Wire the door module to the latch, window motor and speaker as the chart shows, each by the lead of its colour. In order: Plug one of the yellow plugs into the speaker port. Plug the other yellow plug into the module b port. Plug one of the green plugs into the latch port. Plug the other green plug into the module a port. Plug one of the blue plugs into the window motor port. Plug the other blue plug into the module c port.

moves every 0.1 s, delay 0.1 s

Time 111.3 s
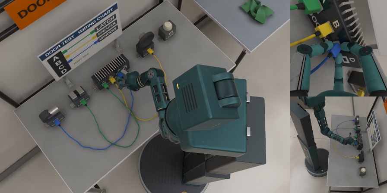C571 R463845404434550556537457582021t500477652i511507652m483510653e523804322

Ri496498500
Ri496498500
Rt500500499i496498500
Rt500508497i494496496m508496497
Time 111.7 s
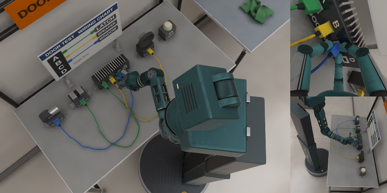C571 R463845404434550556537457582018t500476653i507504653m483510653e523804322

Rt500519492i482489486m521488488
Rt500527485i473484474m531482477
Rt500528484i475486476m533481474
Rt500522488i482489484m527484481
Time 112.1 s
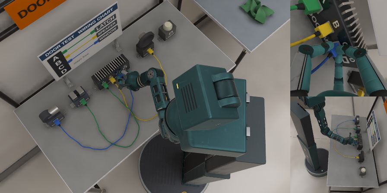C571 R463845404434550556537457582009t500479652i501500649m485509652e523804322

Rt500519490i485492488m524486484
hold
hold
R498501500500506500500
R496502502500511500500t500522488i483490485m527484480
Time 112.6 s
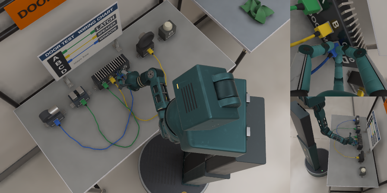C571 R463845404434550557538457582009t500480652i500500648m485509652e523804322

R494503505500509500500t500525486i480489483m530482477
R493503508t500527484i478487480m532481473
R492504511m532481474
R492504512i478488481m532481474
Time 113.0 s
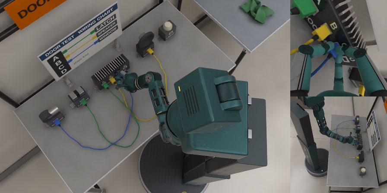C571 R462845404440550563546457578008t500480651i500500647m485509651e523804319

R492504512i477487479m532482476
hold
hold
R493504510
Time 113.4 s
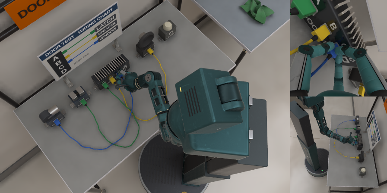C571 R462845404440550562546457578009t500480651i499499646m485509651e522804320

R496503507
R499503503
R501502500
R503502499
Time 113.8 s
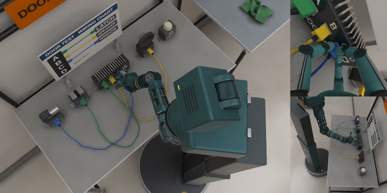C571 R462845404440549563546457578009t500480651i499500647m485509651e523805319

hold
R502502499
hold
hold
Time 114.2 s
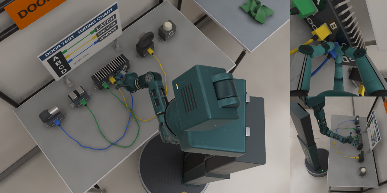C571 R463845404440549563546457577009t500480651i499500647m485509652e523805318

R501501500t500514494i487493490m518490490
R500500501t500501500i499500500m501500500
R499500501t500499500i501501500m499500500
Rt500499499i502501500m499501499
Rt500499499i503502500m499501499
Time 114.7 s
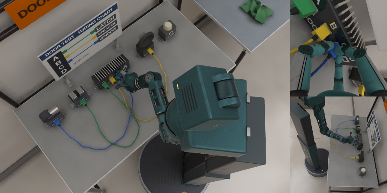C571 R463845404440550563546457578011t500479652i499500647m483510652e523805318

Rt500498499i503502500m498501499
Rt500496500i503502500m497502500
hold
Ri505503502m499501501
